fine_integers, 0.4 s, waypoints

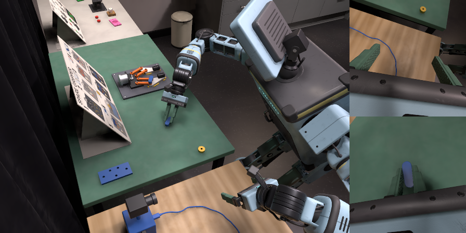R 535 -172 28, 42 56 -71, 80 -61 0, 19. L 414 307 160, 18 -68 -71, -97 -26 0, 110. Base. Camera 740 711 938, -18 -69 -70, -97 24 1
53493,-17200,2753,-23597,-11667,-9599,1891,41417,30704,16001,20158,-15446,8263,11000,0,0,0

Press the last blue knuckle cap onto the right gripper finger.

54259,-22317,9229,-25409,-8938,-10368,6,41420,30733,16021,20157,-15447,8265,11000,-11,7,-1
